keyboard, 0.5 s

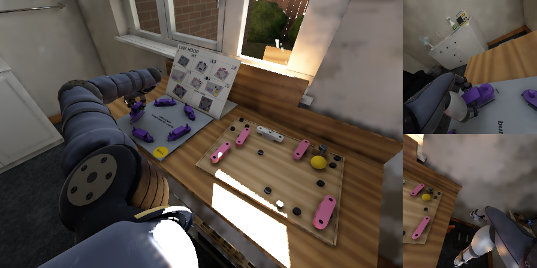R 427 222 90, 0 100 0, 83 0 56, 96, tips 15 -12 123, 21 106 124, 4 106 125, -13 107 122, -28 104 102. L -321 480 708, -12 99 6, 97 13 -20, 33, tips 16 -21 124, 24 -69 126, 6 -69 125, -10 -43 55, -22 -42 51. Head 56 43. Camera 1284, 0 68 73, 100 0 0

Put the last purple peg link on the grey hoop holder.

L> a7 f22 w1 x15
